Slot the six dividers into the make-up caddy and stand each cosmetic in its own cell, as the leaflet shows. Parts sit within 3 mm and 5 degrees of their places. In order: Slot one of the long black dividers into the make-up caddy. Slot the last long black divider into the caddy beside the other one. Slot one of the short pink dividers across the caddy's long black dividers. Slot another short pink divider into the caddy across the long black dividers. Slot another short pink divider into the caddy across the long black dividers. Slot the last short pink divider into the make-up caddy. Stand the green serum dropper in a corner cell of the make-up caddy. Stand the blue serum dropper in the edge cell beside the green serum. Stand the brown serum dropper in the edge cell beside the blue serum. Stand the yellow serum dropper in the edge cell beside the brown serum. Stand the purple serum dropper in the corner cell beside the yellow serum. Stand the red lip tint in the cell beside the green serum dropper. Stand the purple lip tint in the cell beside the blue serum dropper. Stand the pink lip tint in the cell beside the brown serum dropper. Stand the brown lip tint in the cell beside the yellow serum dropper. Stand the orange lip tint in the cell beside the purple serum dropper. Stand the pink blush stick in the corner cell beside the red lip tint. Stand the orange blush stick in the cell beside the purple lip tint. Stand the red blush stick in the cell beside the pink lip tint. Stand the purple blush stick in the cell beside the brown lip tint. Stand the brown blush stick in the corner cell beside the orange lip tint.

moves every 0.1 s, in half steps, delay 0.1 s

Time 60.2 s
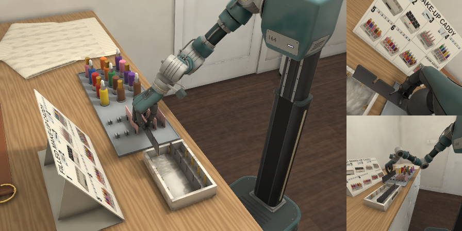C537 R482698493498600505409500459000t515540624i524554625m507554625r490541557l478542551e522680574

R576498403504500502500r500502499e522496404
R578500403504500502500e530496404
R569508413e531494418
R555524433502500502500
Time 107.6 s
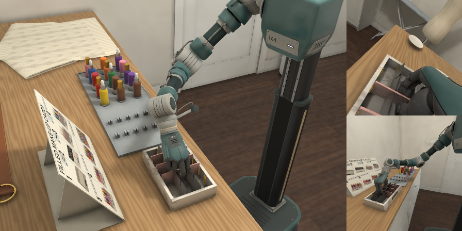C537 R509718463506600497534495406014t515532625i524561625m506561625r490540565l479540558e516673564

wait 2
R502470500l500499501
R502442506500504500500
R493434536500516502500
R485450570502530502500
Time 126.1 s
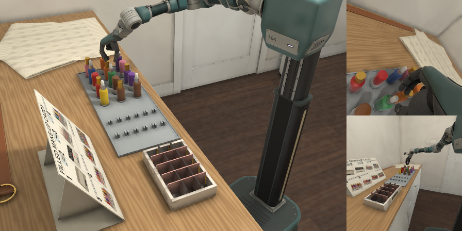C537 R434697609501600500406501535025t515527625i524567626m506567625r490541566l479540559e526638647

R502552496t500504500i500496500m500497500
R504536498t500506500i500494500m500495500
R504516500t500506500i500494500m500495500
Rt500506500i500494500m500495500
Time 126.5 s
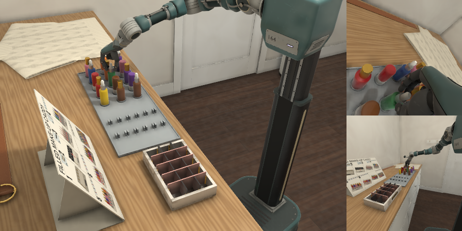C537 R433707609501600500406501534017t515531625i524563626m506563625r490541566l479540559e526642645

Rt500501500i500497500m500499500
Rt501507498i499496499m500497499r500500499
R504500500t501512495i499494497m500495497r500500497l500500498
Rt501516495i499493497m500493497
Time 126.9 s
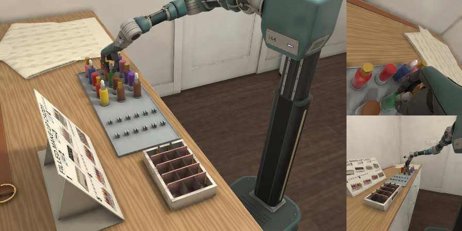C537 R433707609501600499406501534014t515532625i524561626m506562625r490541565l479540559e526642645

Rr500500497l501500497e492480502
Ri498492498r500500497e482450504
R502496500r500500497l501500498e474432502
R502496500500500502500r500500497l500500498e476434500
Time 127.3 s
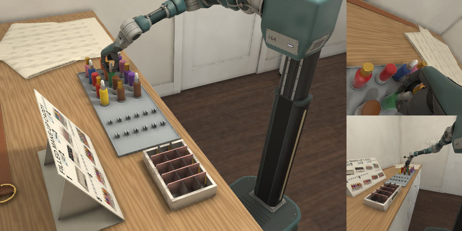C537 R433707609501600500406501534013t515533624i524560626m507561625r490540561l479540556e523634646

Re478444496
Rt502515495r500500497l500500498e482456494
Re484468492
Rm499493497r500501498l500501498e490482494
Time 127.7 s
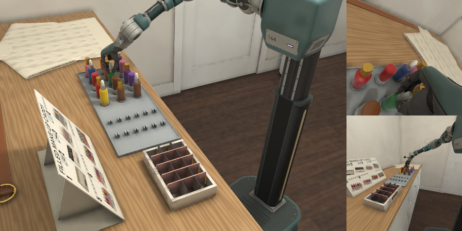C537 R433707609500600500406500535013t515533624i524560626m507562625r490540558l479540553e519624645

Re494488496
hold
R502496498r499501499l500501499e494492496
hold
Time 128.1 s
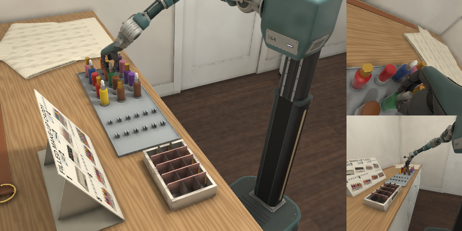C537 R433707609500600500406500535013t515533624i524561626m506561625r490541557l479541552e518621644

hold
Ri499492497r500501499
Re496500498
hold
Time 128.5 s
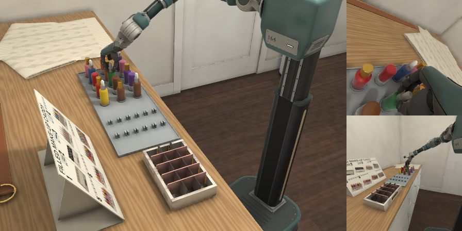C537 R433707609500600499406501535013t515533624i524560626m506561625r490542556l478542551e518620644

hold
Re496500498
hold
R502496498
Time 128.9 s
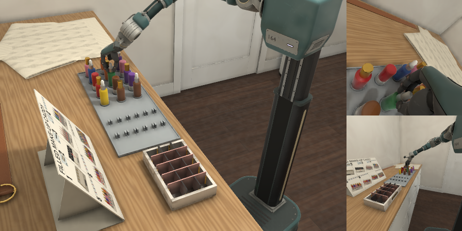C537 R433707609500600499406500535013t515533624i524560626m506561625r490542556l478542551e517619643

hold
Re496502498
Re496500498
R502496498e496500498
